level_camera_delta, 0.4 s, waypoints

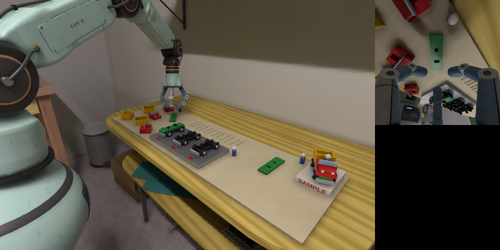R -71 320 904, -1 97 -23, 85 -11 -52, 44, tips 0 -30 133, 26 15 132, -26 15 132. Base. Camera 384, -1 41 91, 100 2 0

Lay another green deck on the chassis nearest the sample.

R498552504501498500499t500500500i500500500m501500500 B500500500
